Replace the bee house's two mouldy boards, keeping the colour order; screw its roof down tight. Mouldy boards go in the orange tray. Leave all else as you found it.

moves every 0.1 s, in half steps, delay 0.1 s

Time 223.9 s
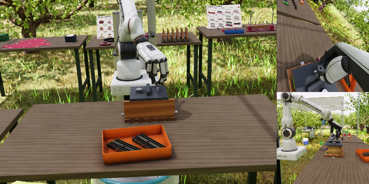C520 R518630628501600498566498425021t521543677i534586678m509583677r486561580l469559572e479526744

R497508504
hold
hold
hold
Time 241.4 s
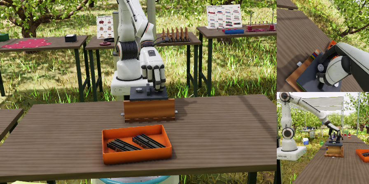C520 R518637629499600500524501403039t521536677i534596678m509597678r486557591l469557581e478526748

R498500500500468498500r500500502
R498500500500468498500l500499502
R498498500500470500500
R498498500500470500500l501499501
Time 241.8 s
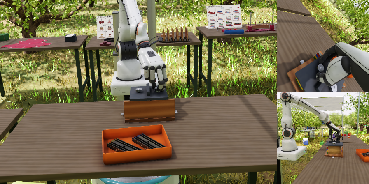C520 R518637629500600500547500412039t521537677i534596678m509597678r486557594l469556583e478526746

R498498502500470498500
R498498502500472498500
R498498500500474500500
R500502500500478500500t500504500i500495500m500496500
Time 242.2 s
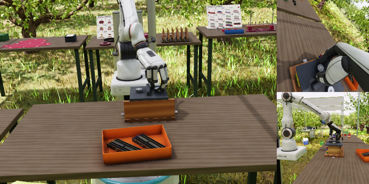C520 R518637629500600500565500424039t521537677i533596678m509597678r486557594l470555584e479526742

R498504500t500505500i500494500m500495500
R498504502t500505500i500493500m500495500
Rt500505500i500493500m500495500
Rt500504500i500499499m500495500
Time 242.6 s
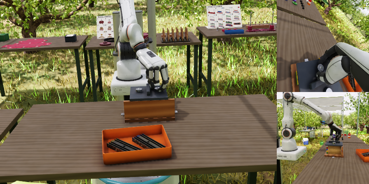C520 R518637629500600500573500431031t522540677i534592679m509593678r486557594l470555584e479527740

Rt500504500m500495500
Rt499500500m500495500
Rt500502499i500496499m500499499
Rt501512496i499491498m499495497r500500497l500500498
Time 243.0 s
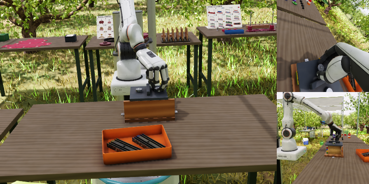C520 R518638629500600500572500431025t521544677i534592678m509587678r486557594l470555584e479527740

Rt502522493i498486496m499491495r500500496l501500496
Rt502526491i497484496m499488495r500500496
R498498502500504500500r500500496l501501496
R498498502500522500500r500500496l501501496
R498498502500538500500i498485495r500500496
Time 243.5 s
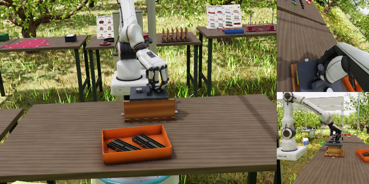C520 R518638629500600500571500430020t521547676i534590678m509586677r486557589l470556580e479527740

R498498502500542500500t504525492r500501496l500501497
R498498502500538500500t506524492r500501496l500501497
R498498502500534502500
R496498499500532502500t510524492m499487495r499501496l500501497
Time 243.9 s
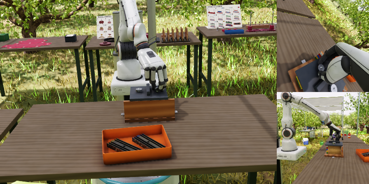C520 R518638629501600501549500413019t516547675i535588678m509587677r486558584l470557576e479526745

R496498499500530500500
R498498502500530500500t512525492r499502497l500501498
R500498502500532502500
R500498502500534502500t513524492m500491496r500502499l500501499
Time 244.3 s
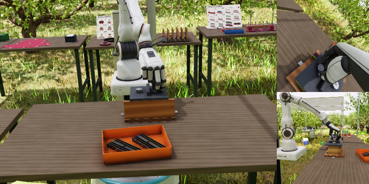C520 R518638629501600501528501404017t515548675i535588678m508584677r486559581l469558573e478526748

R498498500500536500500
R498496500500534500500t515524492i496487496r500502499
R500496500500526502500
R498498500500498500500
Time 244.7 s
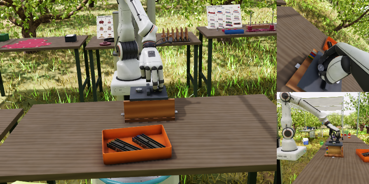C520 R518638629501600500504500400017t515548675i535588678m508584676r486560580l469559572e478526748

Rt517525492i496486495
hold
R500498500
hold
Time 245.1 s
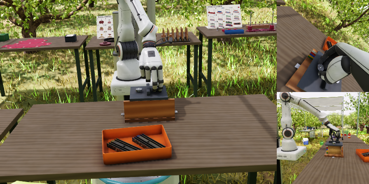C520 R517638629501600500506500400018t517547676i534589678m508583677r486561579l469559572e477526748

Rt515523493i497486496m500494498
Rt507510498i498494499m500497499
Rt500499500i500501500m500501500
R500498500t500499500
Rt501499500i500502500m500502500
Rt501498500i500502500m500502500
R500498502t501496500i500504500m500504500
R500490502t504492500i500507499m500511500r500498506l501498505
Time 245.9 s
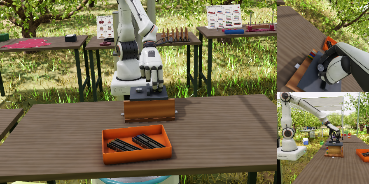C520 R518638629501600500505500400023t515545676i535591678m508585677r486561579l469559572e478526748

R500478502t505492501i499504500m501513501r500498505l500498505
R498472502t504495501m501508501r500497510l501497508
R498472502t502498501r500499506l500499505
R499470504t501494500i500506500m500505500r500500505l500500504
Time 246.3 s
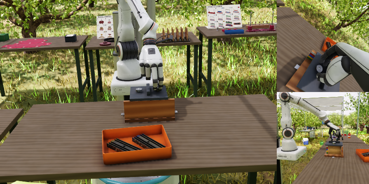C520 R518634629501600500505500400040t520536676i534597678m509597677r486559585l469557577e477527750

R501466508t501490500i500510500m500510500r500500503l501500502
R498448520500500502500r500499504l501500502
R497428530i500505500r500500502l501500502
R498424536r500499502l500500502
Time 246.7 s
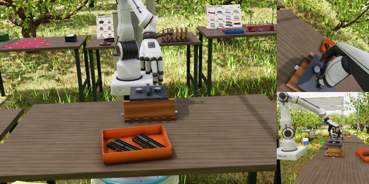C520 R518626631500600500505500400056t521528677i534605678m509606677r486558592l469556582e475527755

R498432534t500499500
R499452526l501499501
R499474518l501499501
R498490510
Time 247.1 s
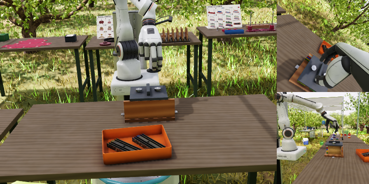C520 R518612638500600499505499400060t521526677i534607678m509607678r486557594l469556584e470529765

hold
hold
hold
hold
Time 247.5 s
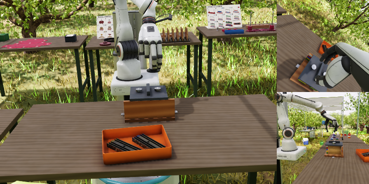C520 R518610639500600500505500400060t521526677i534607678m509607678r486557594l470555584e470529766

R498500500
hold
R498500498
hold
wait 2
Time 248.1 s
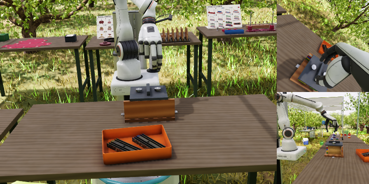C520 R518611639500600500505500400060t521526677i534607678m509607678r486557594l470555584e470529765

hold
hold
hold
hold
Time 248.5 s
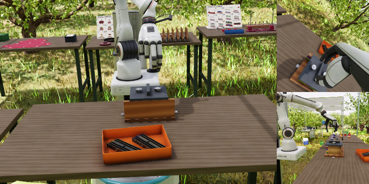C520 R518611639500600500505500400060t521526677i534607678m509607678r486557594l470555584e470529765

hold
hold
hold
hold
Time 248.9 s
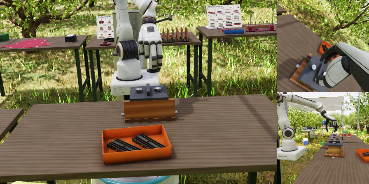C520 R518611639500600500505500400060t521526677i534607678m509607678r486557594l470555584e470529765

done
